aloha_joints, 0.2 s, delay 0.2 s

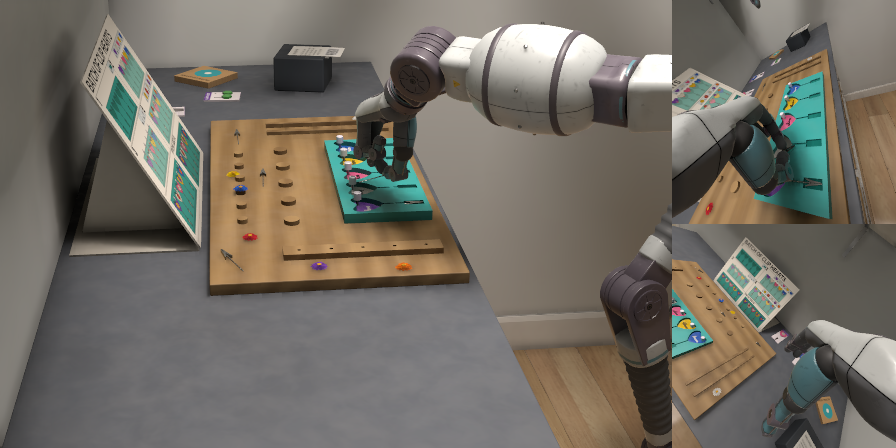R joints 26 143 -35 123 -22 7 153, 537 -546 283, 0 0 -100, 100 0 0, 119, tips 21 -14 152, 30 130 154, 6 130 155. L joints 96 34 -80 95 92 -53 -31, 706 -50 66, 1 -7 -100, -10 99 -7, 0, tips 25 -43 134, 28 -68 136, 9 -55 84. Torso joints 441. Camera 1542 1374 696, -43 -81 -40, -88 47 0
[1.670, 0.585, -1.401, 1.656, 1.606, -0.917, -0.549, 0.00, 0.025, -0.043, 0.134, 0.028, -0.068, 0.136, 0.009, -0.055, 0.084, 0.459, 2.492, -0.608, 2.146, -0.391, 0.116, 2.672, 1.00, 0.021, -0.014, 0.152, 0.030, 0.130, 0.154, 0.006, 0.130, 0.155, 0.441]

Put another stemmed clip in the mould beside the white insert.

[1.649, 0.495, -1.391, 1.551, 1.835, -1.137, -1.049, 0.00, 0.025, -0.046, 0.132, 0.028, -0.065, 0.134, 0.009, -0.055, 0.083, 0.460, 2.492, -0.608, 2.147, -0.391, 0.116, 2.672, 1.00, 0.021, -0.014, 0.152, 0.030, 0.130, 0.154, 0.006, 0.130, 0.155, 0.441]
